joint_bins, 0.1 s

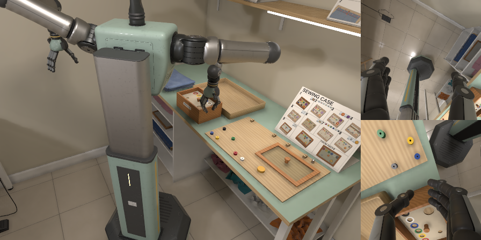R joints 82 67 -108 130 -71 -17 34, 342 -291 143, -1 3 -100, -45 89 3, 29, tips 0 -24 145, 23 23 146, 0 23 146, -23 23 146. L joints 43 138 -52 135 -66 24 -101, 198 526 370, 1 0 -100, 90 -43 1, 126, tips 0 76 145, 23 -74 147, 0 -74 147, -23 -74 147. Torso joints 858. Base. Camera -931 -437 917, 80 20 -56, 26 -97 2

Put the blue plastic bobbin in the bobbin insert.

126 130 127 130 127 124 143 59 128 128 128 128 128 128 128 128 128 128 128 128 128 128 128 128 128 128 128 255 128 128 128 128 128 128 128 128 128 128 128 128 128 128 128 128
